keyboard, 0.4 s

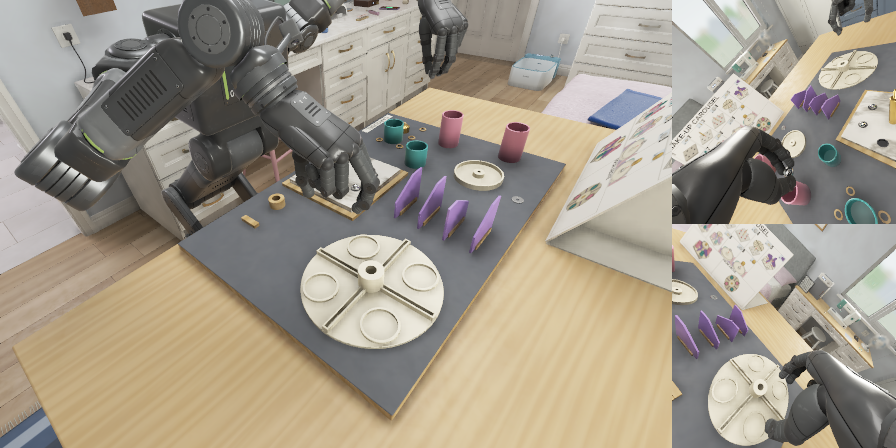R -17 281 383, 1 100 0, 91 -1 -41, 58, tips 15 10 124, 24 83 126, 7 83 126, -10 41 66, -22 40 59. L 190 261 783, 0 100 -1, -41 0 91, 8, tips 15 -35 125, 24 -59 125, 6 -57 125, -10 -43 56, -22 -42 51. Base. Camera 1341, -3 66 75, 100 5 0

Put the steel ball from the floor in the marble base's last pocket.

R> d21 f35 s9 L> a42 f33 s21 e4 x8
